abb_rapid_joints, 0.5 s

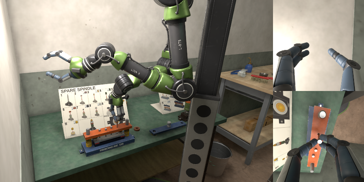R joints -60 2 88 -37 -89 -90, 326 92 940, -5 3 -100, -87 49 6, 4, tips 0 -11 145, 12 12 146, -12 9 146. L joints 17 -20 139 0 -66 0, 512 355 1284, 96 29 4, 4 1 -100, 50, tips 0 35 145, 12 -33 146, -12 -33 147. Torso joints 837. Base. Camera -31 983 1489, 25 -90 -37, -96 -28 4
T_ROB_R: MoveAbsJ [-60.3,1.8,88.0,-36.9,-89.4,-90.4], vmax, fine, tool0;
T_ROB_R: g_MoveTo 4.0;
T_ROB_R: Set_thumb [0.0,-11.0,145.1];
T_ROB_R: Set_index [11.5,11.6,146.3];
T_ROB_R: Set_middle [-11.5,8.6,146.3];
T_ROB_L: MoveAbsJ [17.4,-20.2,138.9,0.3,-66.2,-0.4], vmax, fine, tool0;
T_ROB_L: g_MoveTo 50.3;
T_ROB_L: Set_thumb [0.0,34.7,145.0];
T_ROB_L: Set_index [11.5,-32.9,146.4];
T_ROB_L: Set_middle [-11.5,-32.6,146.6];
Set_torso [837.0];
Set_base [0.0,0.0,0.0];

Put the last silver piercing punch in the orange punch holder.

T_ROB_R: MoveAbsJ [-60.3,2.7,81.7,-37.0,-85.1,-87.1], vmax, fine, tool0;
T_ROB_R: g_MoveTo 1.0;
T_ROB_R: Set_thumb [0.0,-9.1,144.0];
T_ROB_R: Set_index [11.5,9.8,145.3];
T_ROB_R: Set_middle [-11.5,7.1,145.5];
T_ROB_L: g_MoveTo 50.4;
T_ROB_L: Set_thumb [0.0,34.9,145.0];
T_ROB_L: Set_index [11.5,-32.7,146.2];
T_ROB_L: Set_middle [-11.5,-33.3,146.4];
Set_base [0.0,-0.1,0.0];
